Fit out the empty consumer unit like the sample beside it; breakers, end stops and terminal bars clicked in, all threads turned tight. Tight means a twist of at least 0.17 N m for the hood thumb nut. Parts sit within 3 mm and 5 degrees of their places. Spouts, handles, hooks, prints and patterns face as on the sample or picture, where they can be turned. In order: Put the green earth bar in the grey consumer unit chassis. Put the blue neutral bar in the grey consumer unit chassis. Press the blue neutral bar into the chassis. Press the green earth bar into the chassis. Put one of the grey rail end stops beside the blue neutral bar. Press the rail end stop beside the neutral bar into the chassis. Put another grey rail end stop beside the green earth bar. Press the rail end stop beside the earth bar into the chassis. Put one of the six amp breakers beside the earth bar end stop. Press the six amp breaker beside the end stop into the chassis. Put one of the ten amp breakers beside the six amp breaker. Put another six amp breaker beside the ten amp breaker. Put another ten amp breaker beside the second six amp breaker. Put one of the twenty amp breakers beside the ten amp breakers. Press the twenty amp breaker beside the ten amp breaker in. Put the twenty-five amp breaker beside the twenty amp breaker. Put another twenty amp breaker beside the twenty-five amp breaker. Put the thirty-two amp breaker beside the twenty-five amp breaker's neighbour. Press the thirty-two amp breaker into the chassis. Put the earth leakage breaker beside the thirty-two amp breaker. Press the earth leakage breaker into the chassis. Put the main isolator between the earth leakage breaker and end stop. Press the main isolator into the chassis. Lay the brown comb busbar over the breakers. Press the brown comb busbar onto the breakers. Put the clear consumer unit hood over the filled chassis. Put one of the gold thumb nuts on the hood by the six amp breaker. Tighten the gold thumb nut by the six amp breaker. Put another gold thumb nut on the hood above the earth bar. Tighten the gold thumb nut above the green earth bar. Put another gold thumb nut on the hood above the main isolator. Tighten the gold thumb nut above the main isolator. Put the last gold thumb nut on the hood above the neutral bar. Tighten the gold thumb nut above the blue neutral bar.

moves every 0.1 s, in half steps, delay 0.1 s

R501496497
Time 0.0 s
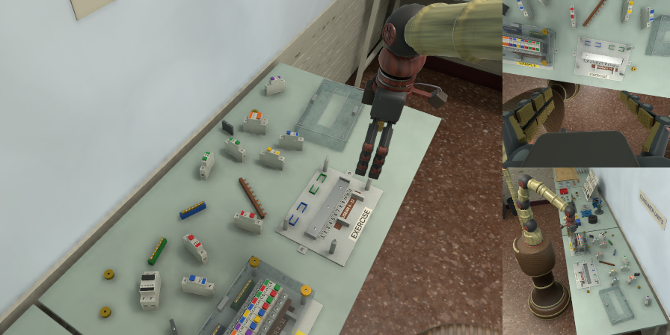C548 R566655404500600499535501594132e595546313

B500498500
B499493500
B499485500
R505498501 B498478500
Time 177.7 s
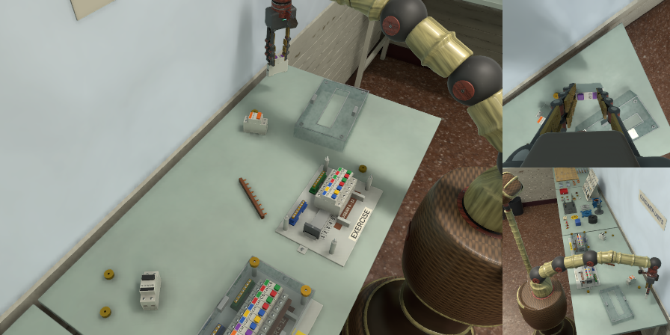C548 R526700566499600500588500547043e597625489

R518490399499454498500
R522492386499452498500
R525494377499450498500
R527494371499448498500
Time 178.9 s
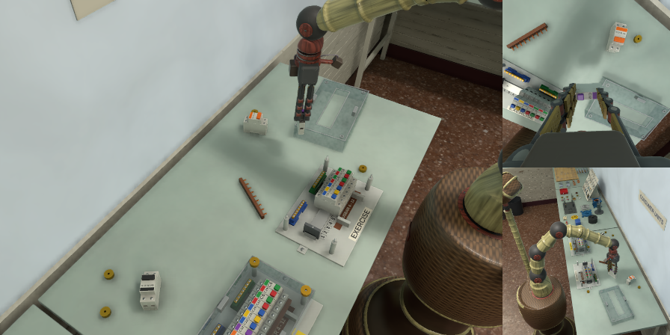C548 R541698488500600501492499600043e619580442

R526496369497446499500
R526494369499446498500
R525496368497446499500
R523496369497446499500
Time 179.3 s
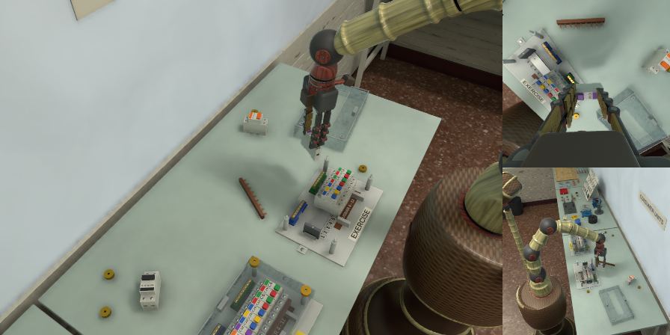C548 R546698460500600501453499588043e629575429

R523496373497448499500
R525496379497450499500
R521502400497456499500
R515508426497464499500
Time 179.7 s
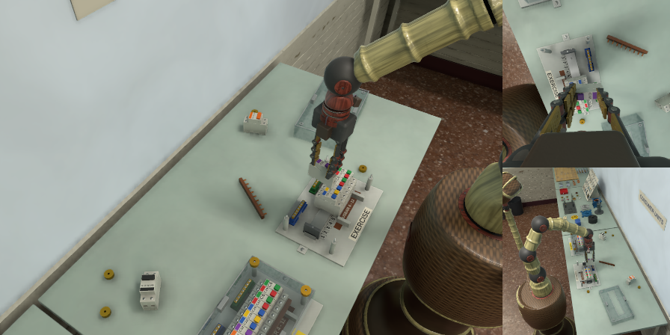C548 R551699433500600501424499565043e637572419

R511524455497476499500
R507546475
R508560491
R507560500
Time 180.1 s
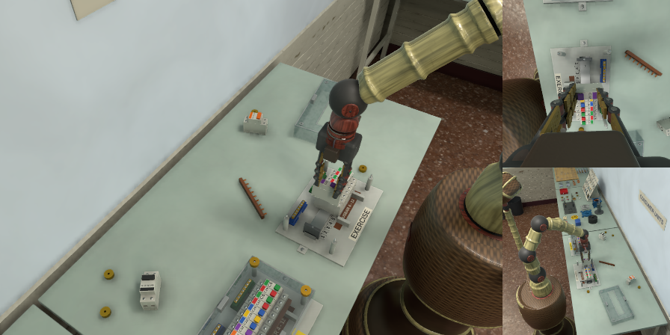C548 R553707424501600500415500553043e636572417

R505544504
R505526504
R504510502
hold
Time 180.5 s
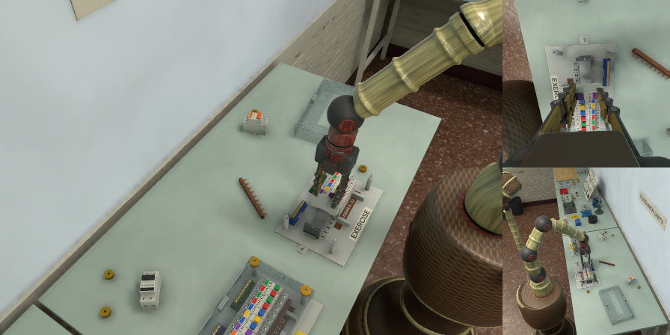C548 R553716424500600500415500553043e630575417

hold
hold
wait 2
R502496503
R503496505
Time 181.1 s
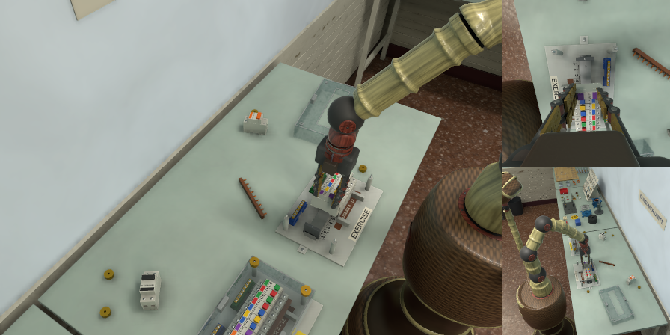C548 R554716424500600500415500553043e630575417

R503496505
hold
hold
R509506504502500503500
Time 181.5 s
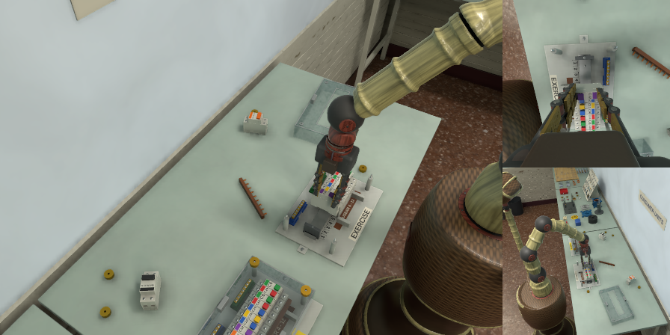C548 R554716425500600500415500553043e630575417

R513516506504500507500
R513520506
R507518505
R503518505
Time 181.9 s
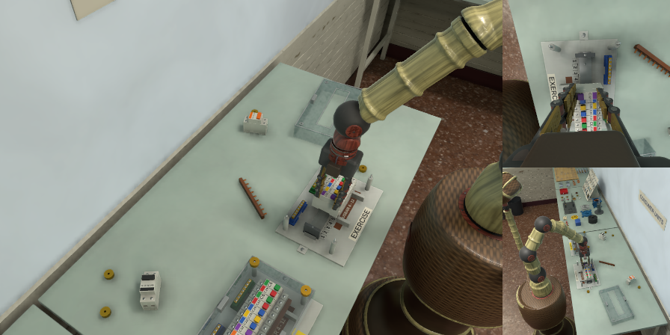C548 R555720426497600502415497553043e631576417

R501518506498500497500
R501516506
R502516503498500497500
R502520503
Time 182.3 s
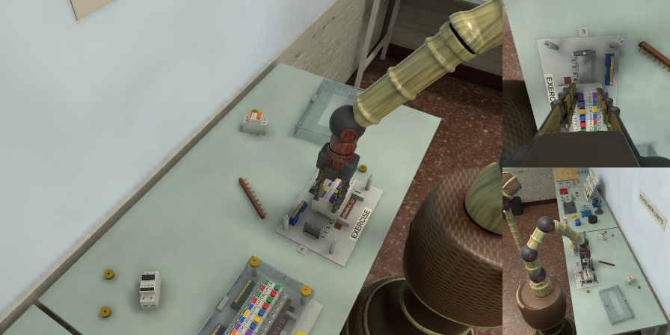C548 R555724427499600501415499553043e627578418

R502524503
R504534502
R504544502
R504546502
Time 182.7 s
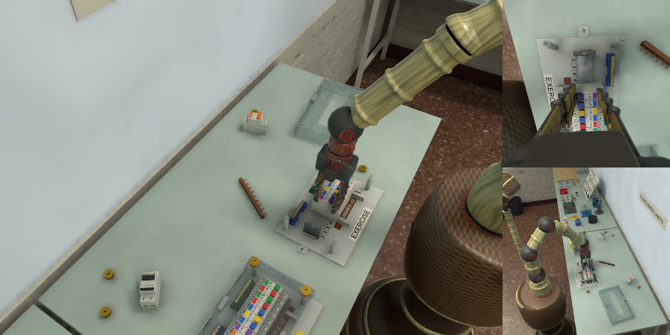C548 R555725427500600500416500554043e624579419

R504542502
R504530502
R504514502
R504504502
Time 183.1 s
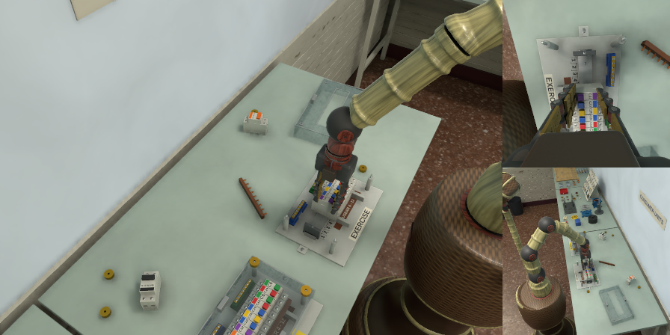C548 R555725427501600500416501554043e623579419

R504496502
R504494502
hold
hold
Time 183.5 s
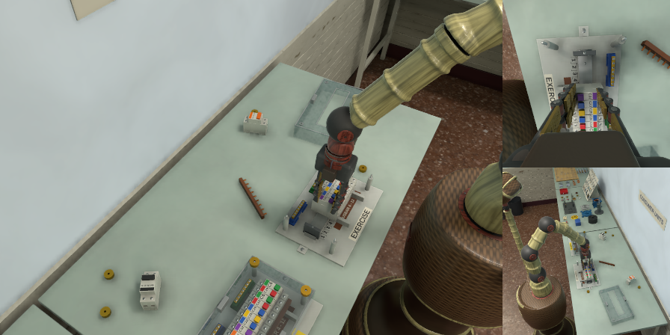C548 R555725427501600500416501554043e625579419

R504494502499498503515
hold
R501494502501500502500
hold
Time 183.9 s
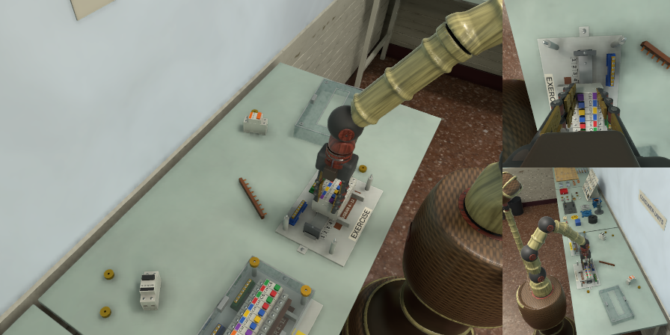C548 R555725427500600500415500553043e626578419

hold
hold
hold
hold
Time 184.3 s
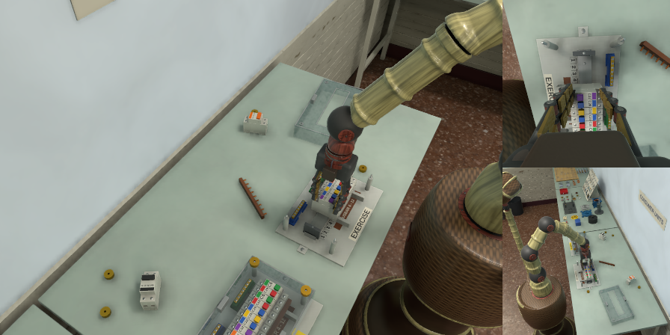C548 R555725427500600500415500553058e625578419

hold
hold
R504508502
R505520504
R505528504
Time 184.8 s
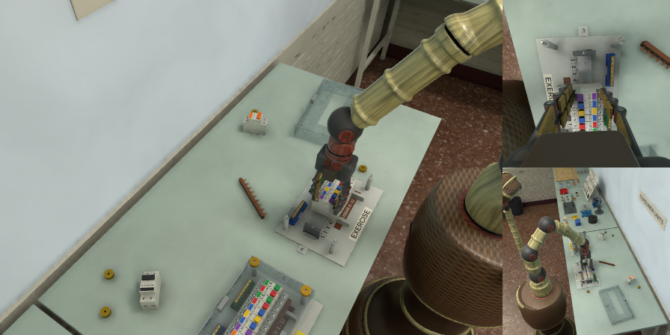C548 R555725427500600500415500553058e625579419

R505540504
R505542504
hold
R506530503501498502497
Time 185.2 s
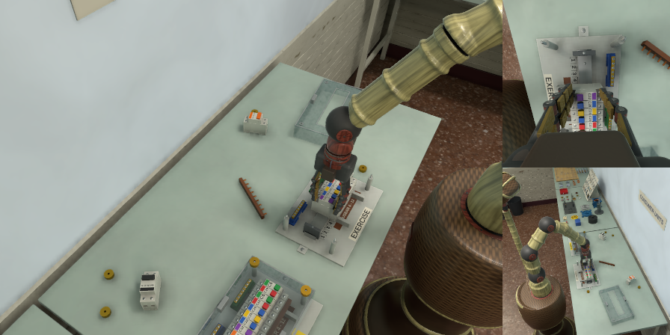C548 R555726427501600499415501553060e623579419

R506514503
R506500503
R506490503
R506486503
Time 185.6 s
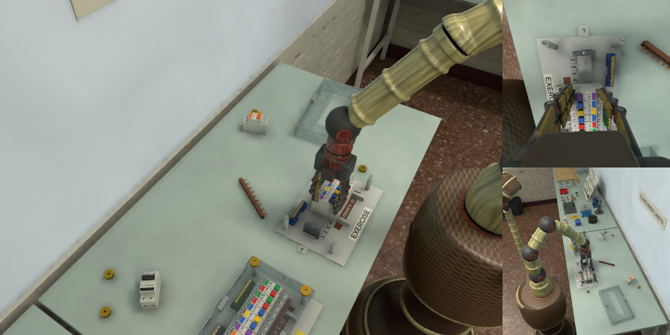C548 R555725427501600500415501553057e624579419

R505484501
hold
hold
hold
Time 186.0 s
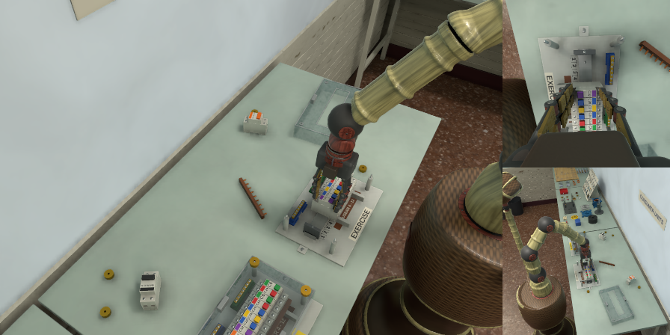C548 R555724427500600500415500552057e626578419

hold
R503480501
R502460503500500500505
R494442517
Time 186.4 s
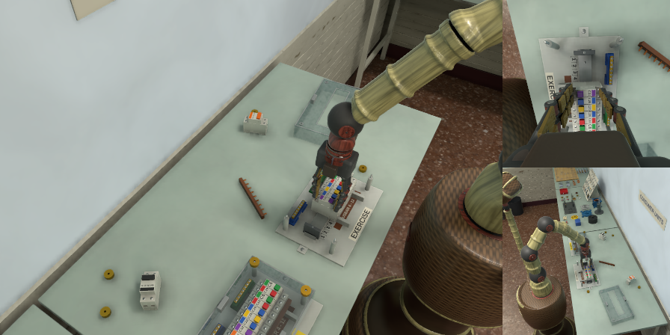C548 R555721427500600500415500552057e627577419

R483438538
R464454569500494500500
R449480595500488500500
R442496608500486500500
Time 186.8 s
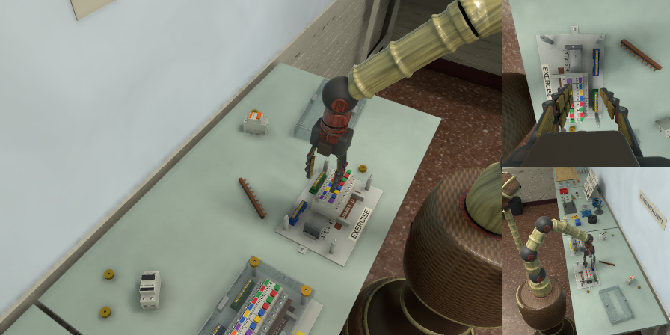C548 R550711438500600500413500550062e630575421

R441498613503486501500
R442498615503486501500
R443498614503486501500
R441498613501486502500
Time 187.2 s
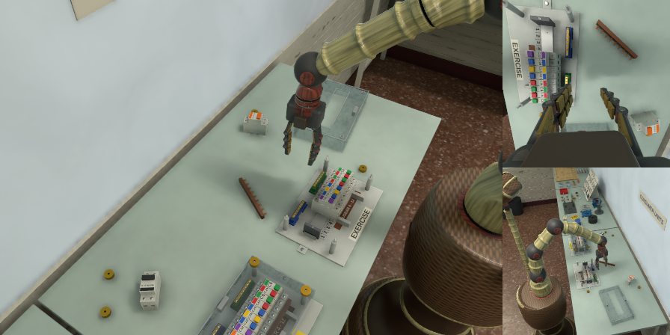C548 R536711462501600499409501541062e618580431

R439498614501486502500
R440500616503488501500
R442500615504488502500
R441498613504486502500
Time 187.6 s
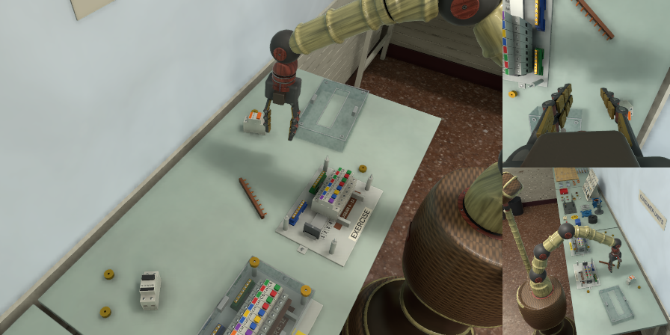C548 R523711486501600499405501532062e606589443

R441498610503486501500
R448502597501488502500
R455506582501488502500
R468516560
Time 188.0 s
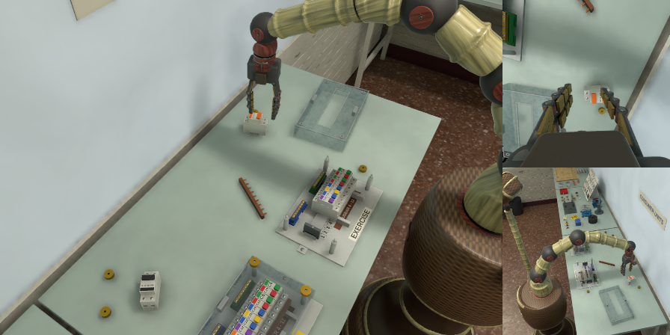C548 R511711509501600499402501522062e595601456

R479528540
R491528517
R498516504
R501504497
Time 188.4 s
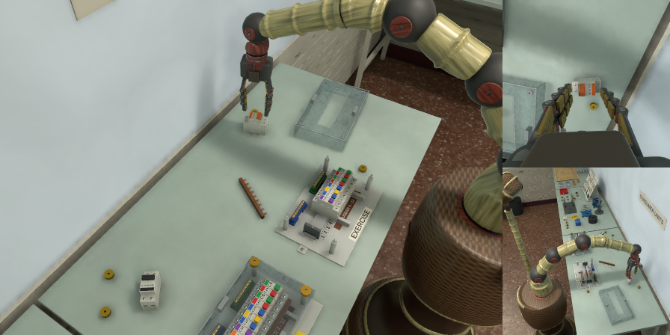C548 R506717516501600499402501520062e590610463

R502500496
hold
hold
hold
hold
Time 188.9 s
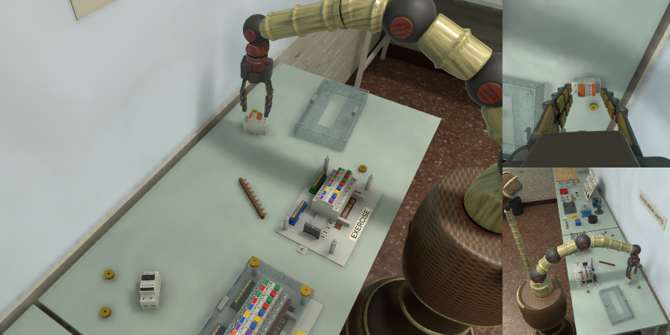C548 R506717516500600500402500520062e589611463

R502496496
R501496495
hold
hold
hold
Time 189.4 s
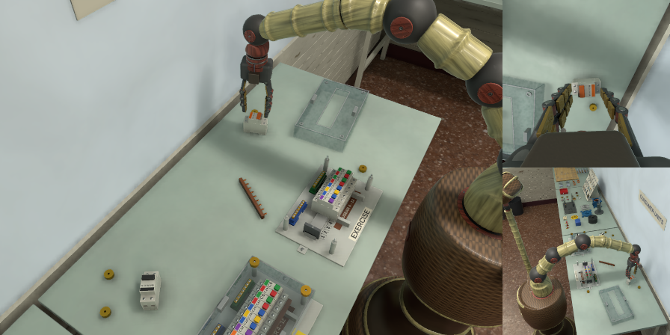C548 R506717516500600500402500520062e589610462

R503508498
R502520499
R502530499
R502532499501500502471
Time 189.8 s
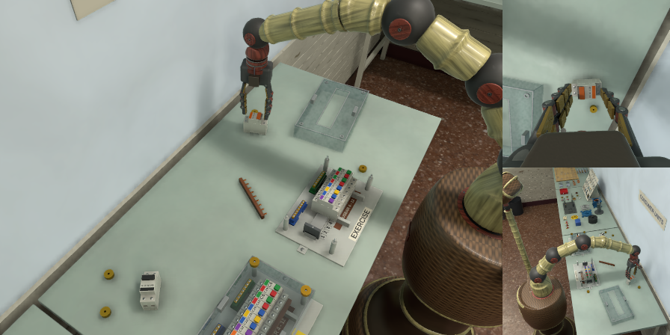C548 R506721516500600500402500520062e589611463

R502528496
R502518496
hold
R502498499
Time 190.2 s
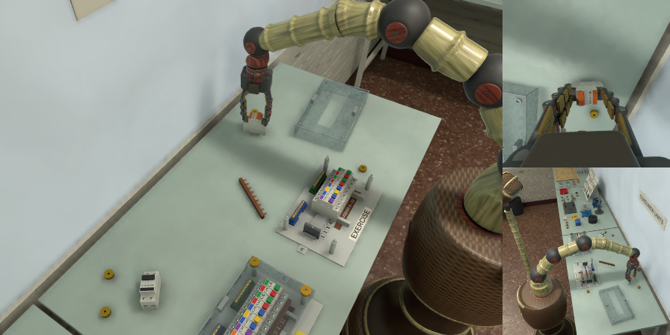C548 R506727516500600500402500520059e588614463

R502496499
hold
hold
hold
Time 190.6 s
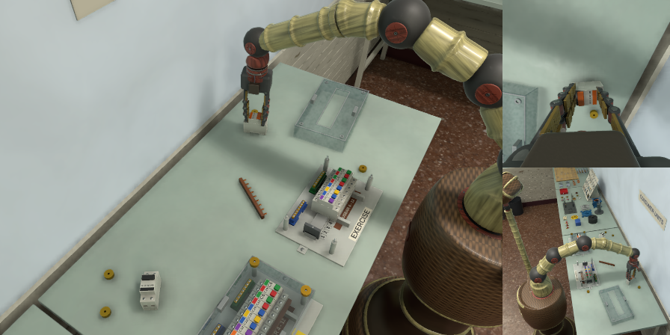C548 R506727516499600500402499520043e588614463

R502478499
R502454499
R502416499
R504390495
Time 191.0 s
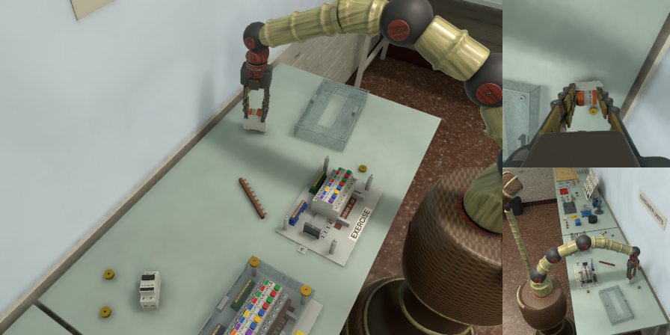C548 R506721516500600500402500520043e589612463

R510386481
R518402459499502498500
R534440423499508498500
R548474391499512498500
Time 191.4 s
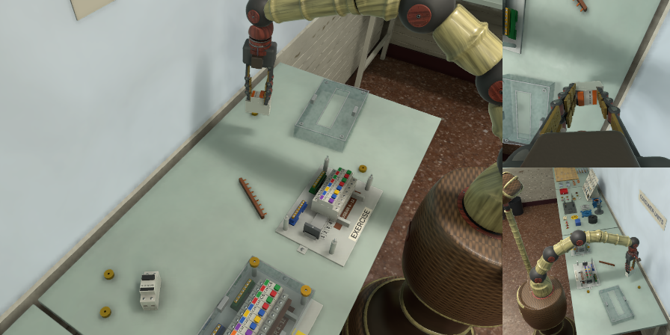C548 R509699510499600500402499521043e594601458

R556494373500514500500
R556494370500514500500
R556498370499514498500
R556498373496512498500
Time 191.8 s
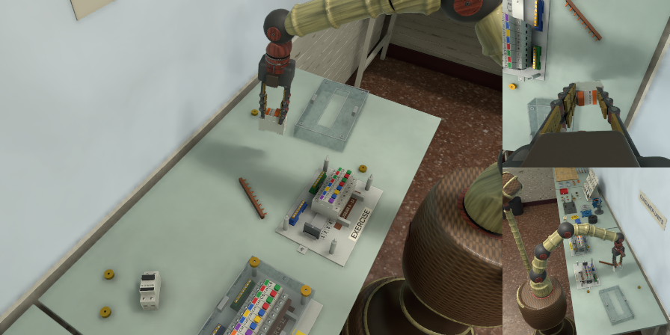C548 R520698483499600501405499531043e606587443

R556498373497512499500
R557496375497514499500
R560496373497514499500
R557496372497512499500
